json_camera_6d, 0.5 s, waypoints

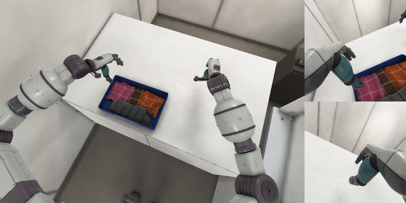R 314 -177 1002, -3 6 100, 36 -93 6, 37, tips 21 18 153, 22 98 155, 8 54 93. L -210 -169 975, 28 37 89, -39 89 -24, 100, tips 21 3 153, 30 -118 155, 6 -118 155. Base. Camera 1847, -4 -36 -93
{"right": {"position": [0.314, -0.177, 1.002], "rotation": [-0.934, -0.357, -0.008, 0.356, -0.932, 0.065], "gripper": 0.037, "thumb": [0.021, 0.018, 0.153], "index": [0.022, 0.098, 0.155], "middle": [0.008, 0.054, 0.093]}, "left": {"position": [-0.210, -0.169, 0.975], "rotation": [0.878, 0.274, -0.392, -0.386, 0.889, -0.245], "gripper": 0.100, "thumb": [0.021, 0.003, 0.153], "index": [0.030, -0.118, 0.155], "middle": [0.006, -0.118, 0.155]}, "base": [0.000, 0.000, 0.000]}

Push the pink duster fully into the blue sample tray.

{"right": {"position": [0.314, -0.177, 1.002], "rotation": [-0.934, -0.357, -0.008, 0.356, -0.932, 0.065], "gripper": 0.037, "thumb": [0.021, 0.018, 0.153], "index": [0.021, 0.098, 0.155], "middle": [0.008, 0.054, 0.092]}, "left": {"position": [-0.257, -0.272, 0.990], "rotation": [0.835, 0.248, -0.491, -0.382, 0.904, -0.193], "gripper": 0.100, "thumb": [0.022, 0.002, 0.153], "index": [0.030, -0.118, 0.155], "middle": [0.006, -0.118, 0.155]}, "base": [0.000, 0.000, 0.000]}
